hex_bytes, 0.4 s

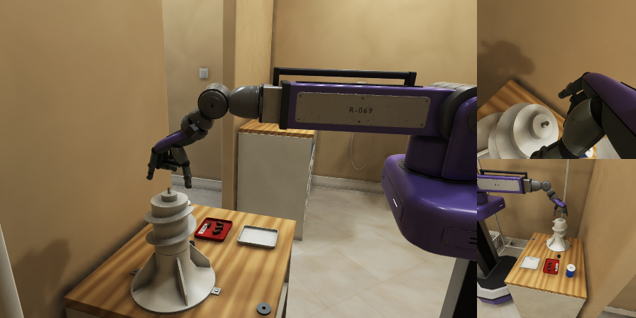R -168 275 683, -3 100 1, -96 -4 29, 59, tips 15 -6 123, 16 100 120, 6 37 89, -8 31 82, -19 32 76. Camera 584, 1 30 95, 100 -2 0

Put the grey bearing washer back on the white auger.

8037EF7E48028027566627FF8587F97F479681E80080080080180B7D67F07FC7FD
